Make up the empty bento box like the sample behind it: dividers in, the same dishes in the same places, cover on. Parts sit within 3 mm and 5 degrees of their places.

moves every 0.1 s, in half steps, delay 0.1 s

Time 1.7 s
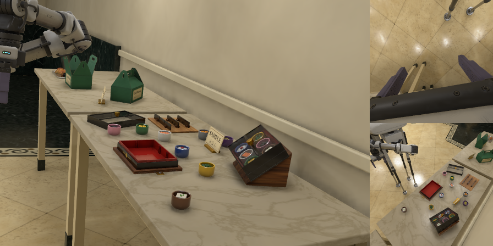C514 R392561510496599490460508591110e414526602

hold
B502502501
B507506503
B514513506
B520520508
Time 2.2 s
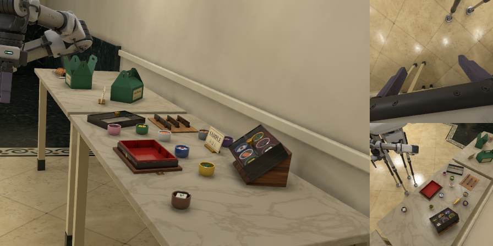C514 R394561514496599490459508591110e415526607

B526526511
B531530513
B536535515
B539538517
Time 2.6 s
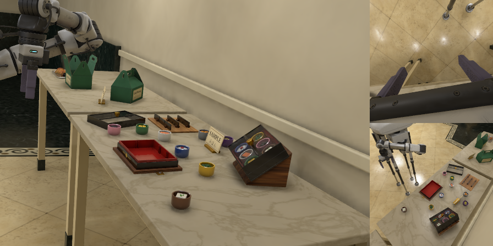C514 R404561535496599490456508589110e421526628

B541540518
B542541518
B543542518
B542541518
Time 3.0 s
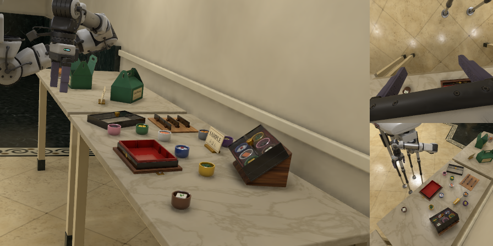C514 R417561565497599489451508587110e429526658

B539538517
B536535516
B532531514
B527526511
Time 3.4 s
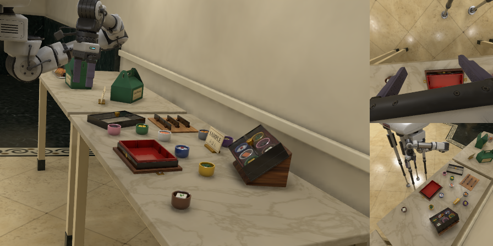C514 R427561592497599489447508584110e434526685

B521520509
B515514507
B508508504
hold
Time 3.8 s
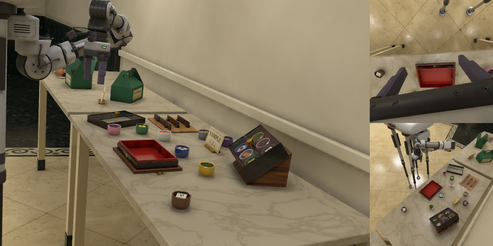C514 R431561603498599489445508583110e436526697

hold
hold
hold
hold
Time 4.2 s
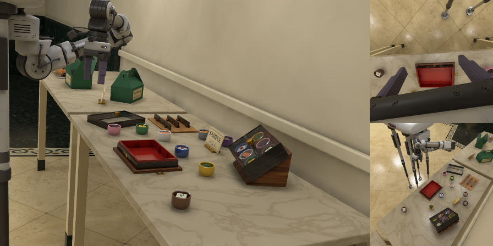C514 R430561603498599489445508583110e436526697

R506504519499494503460
R516510541498488505460
R522516562494482507460
R528520575493478509500
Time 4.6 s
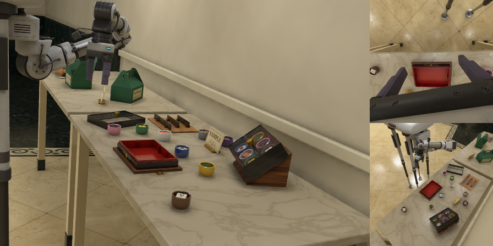C514 R433563611495599487438508578110e432531706

R533522586493476509500
R534524594493474509460
R536526598493472509460
R537526597491472510460e423550568
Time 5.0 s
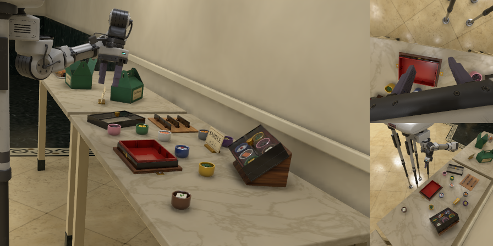C514 R441568631491597479423507564061e419544723

R537524597491472510500e409524563
R537524597491472508500e413518551
R537524597491472508500
R539524596490472507500
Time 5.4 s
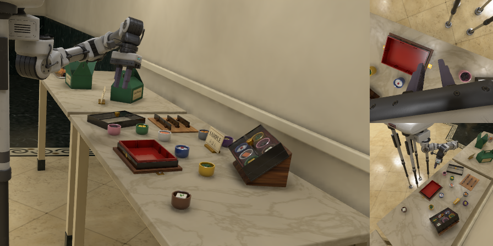C514 R449573652490595470411505546030e401550734

R539524596490472507500
R540524598490472507500
R540524598489472505500
R539524596488472503500
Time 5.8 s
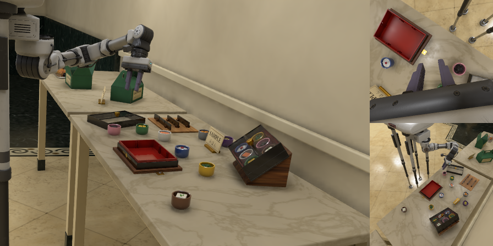C514 R458579673493591460403504526030e390559739

R539524596486472504500
R541524596488472503500
R542524597488474503500
R542524597488474503500
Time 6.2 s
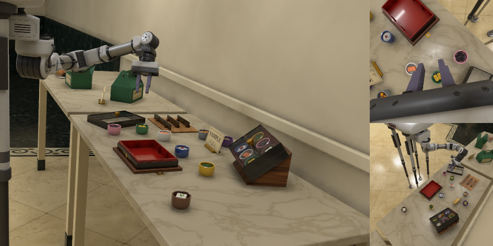C514 R467584694499586449400502505030e384566740

R542524597487472501500
R544522597487472499500
R544524597488472498500
R543526595488472498500
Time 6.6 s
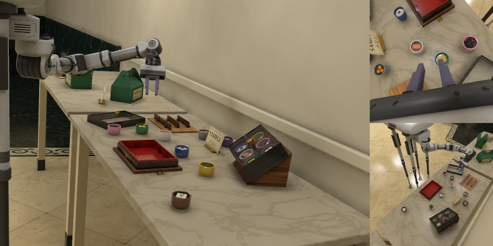C514 R476589716510581442401501484030e384569739

R543532595488472498500
R542540593488474497500
R539550581489476496500
R534558570492480497500
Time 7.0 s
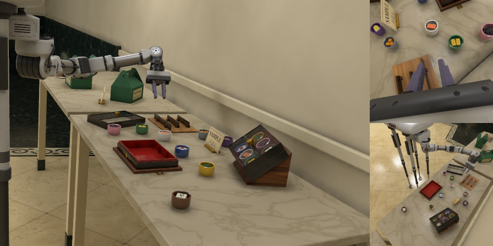C514 R485598735523575437406500465030e389572738

R526562550495486498500
R517562530497490497500
R510550513
R505536507
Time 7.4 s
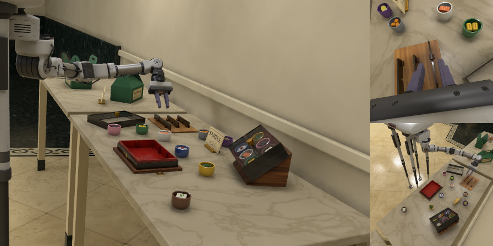C514 R489611743529572437409500458030e393577736

R503518501
hold
hold
hold
hold
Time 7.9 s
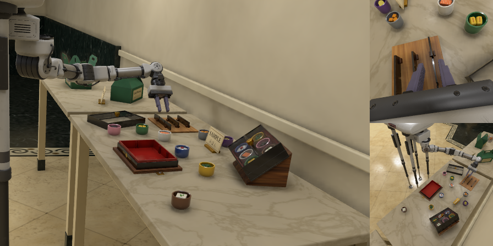C514 R489613743529572437409500458030e394578735

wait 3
R500510496
R499524494
R499534494
R498536496
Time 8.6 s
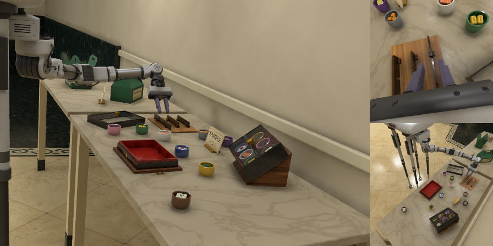C514 R489616743529572437409500458030e393580735

R499534498
R500530500
R500524500
R500516500
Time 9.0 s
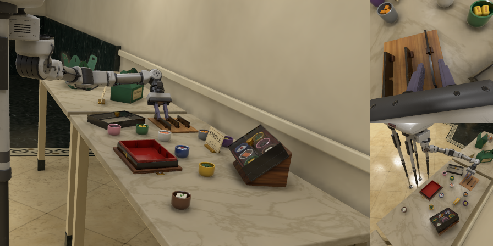C514 R489623742529572437409500458030e393583734

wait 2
R501500502
hold
R500500500
R500496500
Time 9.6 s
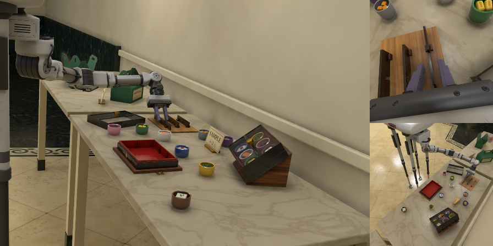C514 R489625742529572437409500458030e393584734

R500484500
R500470500
R500462500
R500460500
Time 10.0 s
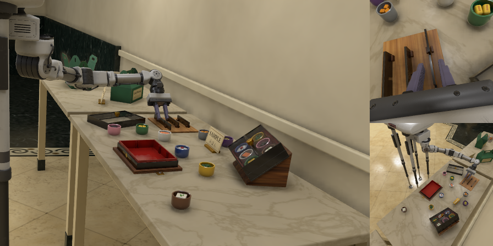C514 R489620742529572437409500458030e393581735

R499466498
R500476500
R500488500
R500496500
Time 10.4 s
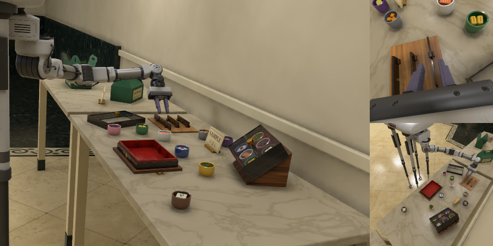C514 R489614742529572437409500458030e393579735

hold
hold
R492500517
R484500533
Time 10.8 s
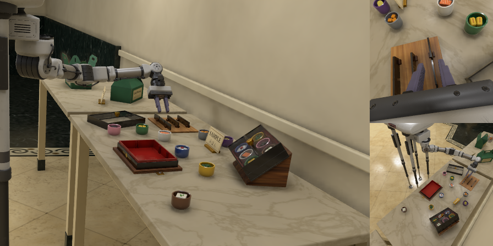C514 R488614744529572437409500458030e393579735

R479500546
R477500553498500501500
R478500551
R481504541
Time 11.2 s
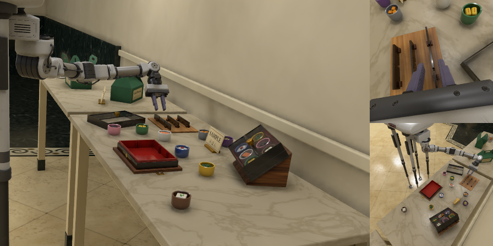C514 R483614754529572436409499458030e396575735

R487512530
R490518517
R497524508
R499528503
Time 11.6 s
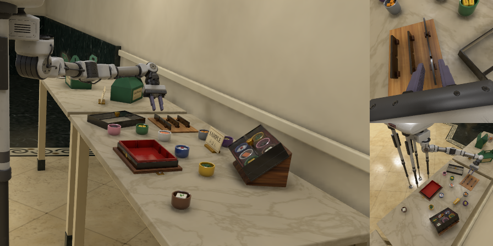C514 R481617759529572436409499458030e398575734

R500528500
R500528500
R500526500
R500522500
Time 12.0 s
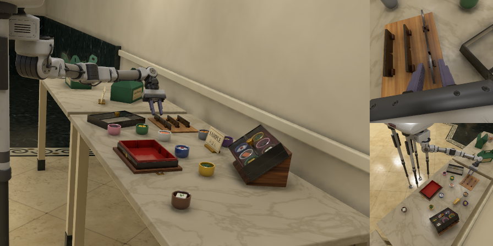C514 R481623759529572436409499458030e399577733

R500512500
hold
hold
R501484502
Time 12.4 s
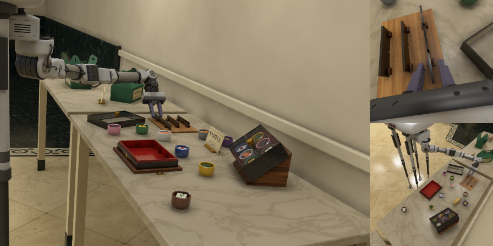C514 R481625759529572436409499458030e399578733

R501468502
R500460500
R499460498
R500466500
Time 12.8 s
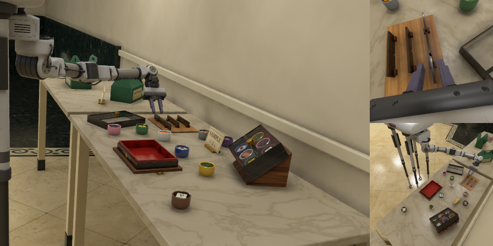C514 R481617759529572437409499458030e398575734

R500476500
R500488500
hold
R500500500
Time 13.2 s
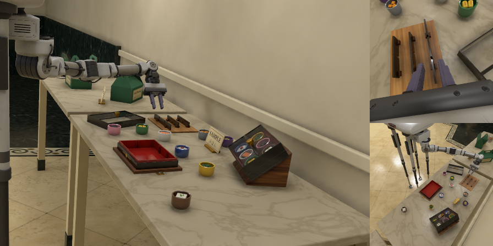C514 R481614759529572437409499458030e398573735

hold
R501500497
R508500483
R515500470
R521502454
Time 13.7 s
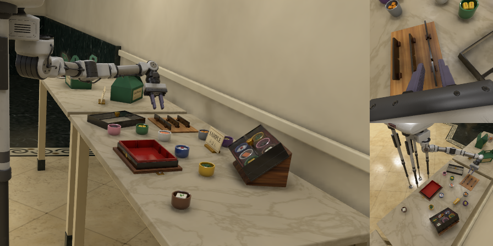C514 R483614755529572437409499458030e396575735

R525500448
R523500451500498500500
R519504459
R513510470
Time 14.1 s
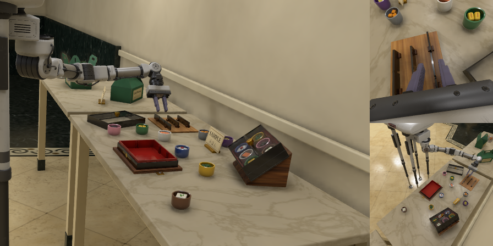C514 R488614745529572437409499458030e393578735

R509518481
R505524491
R501526497
R500528500
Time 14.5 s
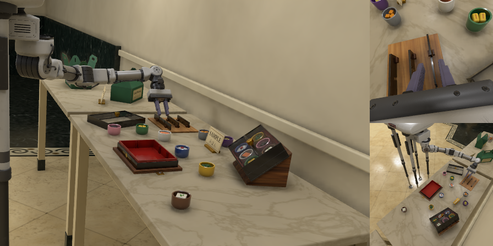C514 R489619742529572437409499458030e393581735

R500528500
R500526500
R500522500
R500512500
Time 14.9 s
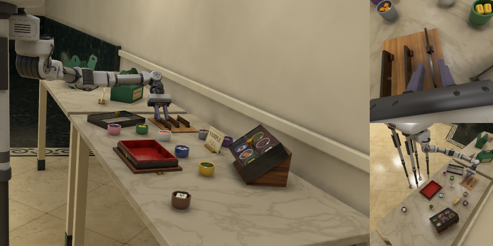C514 R489624742529572437410499457030e393584734

R500504500502500499500
hold
hold
R500484500
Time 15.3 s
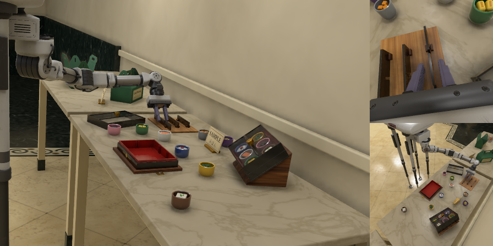C514 R489625742529572437409500458030e393584734

R500468500
R500458500
R500460500
R500468500
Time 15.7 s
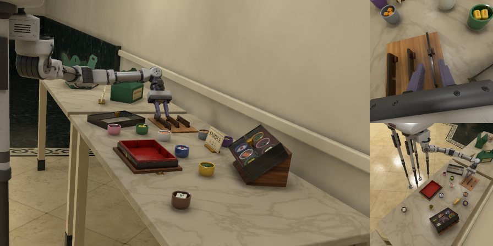C514 R489617742529572437410500457030e393581735

R500476500
R500486500
hold
hold
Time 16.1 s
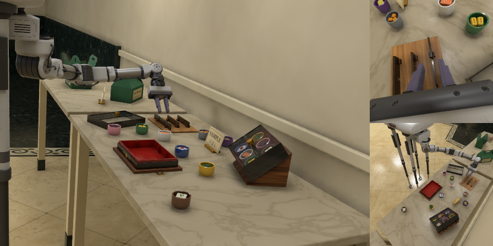C514 R489614742529572437409500457030e393579735

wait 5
R492500517
R484500533
R477500547498502501500
R475500552
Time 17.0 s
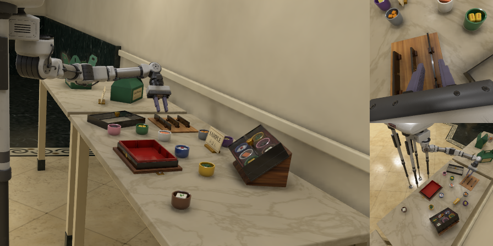C514 R486614749529572437409499458030e394577735

R477500549
R481504541
R487510530
R491518519
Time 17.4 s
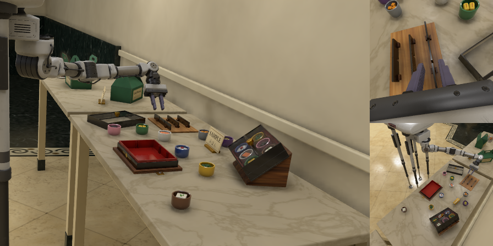C514 R482615758529572436409499458030e397574735

R495524509
R499528503500500500500
R501528502
R500528500
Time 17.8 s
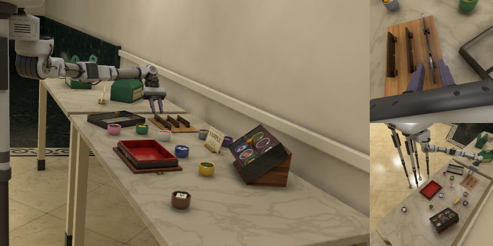C514 R481621759529572436409499458030e399576734

R500526500
R500522500
R502512499
hold
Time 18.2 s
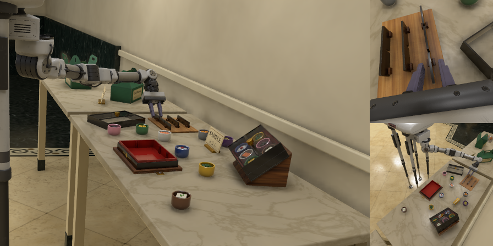C514 R481625759529572436409499458030e400578733

hold
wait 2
R500484500
R500468500
R498460501
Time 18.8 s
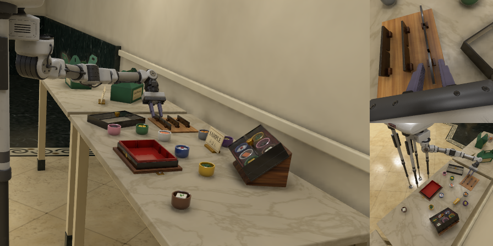C514 R481623759529572436409499458030e399576734

R500460500
R500466500
R500476500
R498488501
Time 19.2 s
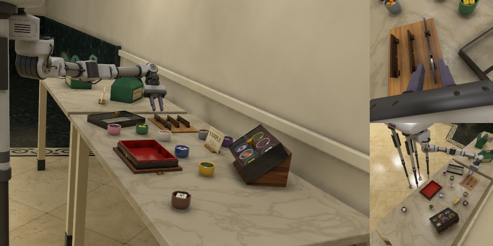C514 R481615759529572436409499458030e398573735

R500496500
hold
hold
R508502483
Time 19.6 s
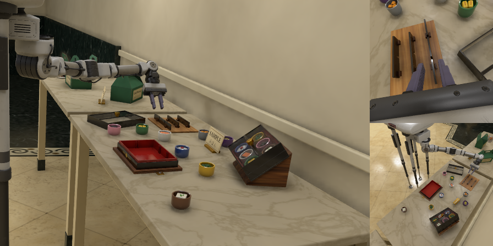C514 R481614759529572436409499458030e398573735

R515506465
R523508451
R526506445
R524508448
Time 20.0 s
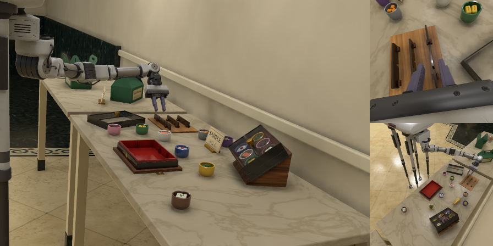C514 R486615749528572436409499458030e395577735

R519510459
R512516473
R508524483501500497500
R504528494
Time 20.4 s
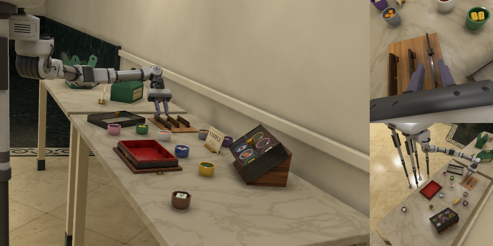C514 R489619743529572437409500458030e393581735

R500528500500500500500
R500526500
R500524500
R500514500
